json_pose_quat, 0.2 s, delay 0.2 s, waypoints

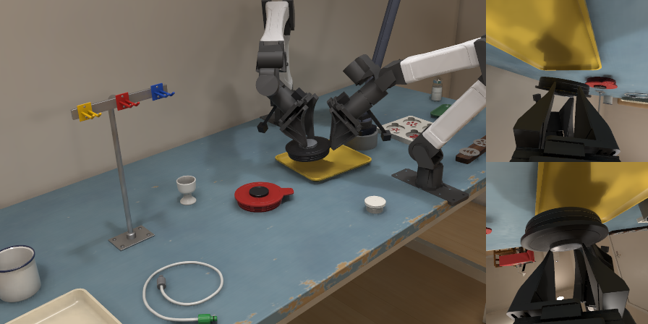R 252 39 899, -37 67 -65, -89 -46 3, 49. L 192 84 885, 60 -46 -66, 60 80 -1, 36. Camera 1161 1078 1489, -50 -75 -43, -82 58 -5
{"right": {"position": [0.252, 0.039, 0.899], "rotation": [0.207, -0.771, 0.479, 0.366], "gripper": 0.049}, "left": {"position": [0.192, 0.084, 0.885], "rotation": [0.390, 0.288, 0.864, -0.136], "gripper": 0.036}}

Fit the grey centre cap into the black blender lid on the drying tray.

{"right": {"rotation": [0.206, -0.770, 0.478, 0.369], "gripper": 0.059}, "left": {"position": [0.193, 0.084, 0.886], "rotation": [0.395, 0.285, 0.862, -0.139], "gripper": 0.026}}
